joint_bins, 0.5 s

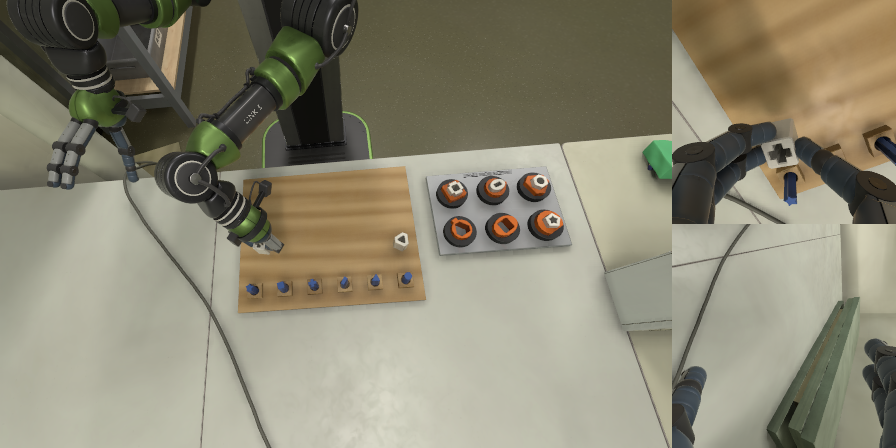R joints 14 -17 139 0 -103 0, 460 -318 255, 82 -21 -53, 51 -13 85, 126, tips 0 -75 146, 12 74 147, -12 74 147. L joints -39 29 64 -38 -96 -86, 550 -77 97, -2 -3 -100, 53 85 -4, 17, tips 0 17 145, 12 -15 146, -12 -20 147. Torso joints 645. Base. Camera 771 99 742, -36 -3 -93, 7 100 -6

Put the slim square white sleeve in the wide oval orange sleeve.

128 128 128 128 128 128 255 128 128 128 128 128 128 128 128 128 164 96 178 125 115 113 4 128 128 128 128 128 128 128 128 128 128 128 128 128
